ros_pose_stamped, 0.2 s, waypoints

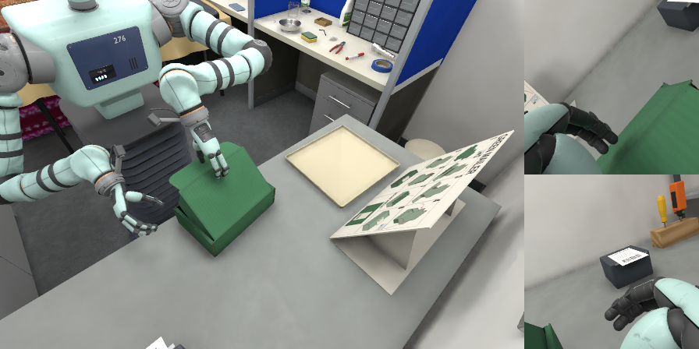R 489 -153 931, 63 61 -48, 69 -72 -1, 50, tips 13 8 105, 18 70 105, 3 70 105. L 500 8 989, -2 0 -100, -100 -1 2, 54, tips 12 -6 104, 18 -73 105, 3 -73 105. Base. Camera 900 -232 1484, -45 48 -75, 71 71 3
right_pose: {position: {x: 0.4890, y: -0.1530, z: 0.9312}, orientation: {x: -0.799, y: -0.318, z: -0.471, w: 0.195}}
right_gripper: {position: 0.0495}
right_thumb: {thumb_x: 0.0126, thumb_y: 0.0083, thumb_z: 0.1048}
right_index: {index_x: 0.0177, index_y: 0.0705, index_z: 0.1050}
right_middle: {middle_x: 0.0032, middle_y: 0.0703, middle_z: 0.1054}
left_pose: {position: {x: 0.4999, y: 0.0079, z: 0.9891}, orientation: {x: 0.710, y: -0.704, z: -0.010, w: 0.007}}
left_gripper: {position: 0.0540}
left_thumb: {thumb_x: 0.0122, thumb_y: -0.0064, thumb_z: 0.1040}
left_index: {index_x: 0.0179, index_y: -0.0730, index_z: 0.1052}
left_middle: {middle_x: 0.0031, middle_y: -0.0729, middle_z: 0.1049}
base: {forward: 0.0000, left: 0.0000, turn_left: 0.000}

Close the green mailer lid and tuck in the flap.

right_pose: {position: {x: 0.5022, y: -0.1487, z: 0.9289}, orientation: {x: -0.800, y: -0.395, z: -0.391, w: 0.226}}
right_gripper: {position: 0.0497}
right_thumb: {thumb_x: 0.0126, thumb_y: 0.0077, thumb_z: 0.1047}
right_index: {index_x: 0.0177, index_y: 0.0706, index_z: 0.1050}
right_middle: {middle_x: 0.0033, middle_y: 0.0702, middle_z: 0.1053}
left_pose: {position: {x: 0.5000, y: 0.0079, z: 0.9884}, orientation: {x: 0.710, y: -0.704, z: -0.009, w: 0.007}}
left_gripper: {position: 0.0530}
left_thumb: {thumb_x: 0.0125, thumb_y: -0.0071, thumb_z: 0.1040}
left_index: {index_x: 0.0175, index_y: -0.0732, index_z: 0.1057}
